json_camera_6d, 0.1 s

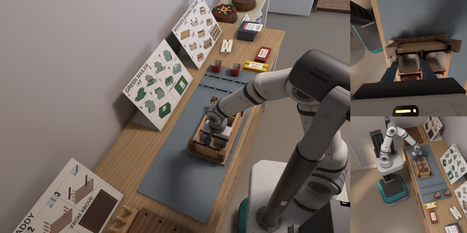R 188 116 1064, 13 59 80, -89 -29 36, 60. Base. Camera 1033, -15 -60 -79
{"arm": {"position": [0.188, 0.116, 1.064], "rotation": [-0.446, 0.753, -0.485, -0.886, -0.292, 0.360], "gripper": 0.060}, "base": [0.000, 0.000, 0.000]}

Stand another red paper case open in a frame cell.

{"arm": {"position": [0.188, 0.116, 1.064], "rotation": [-0.446, 0.753, -0.485, -0.886, -0.292, 0.360], "gripper": 0.070}, "base": [0.000, 0.000, 0.000]}
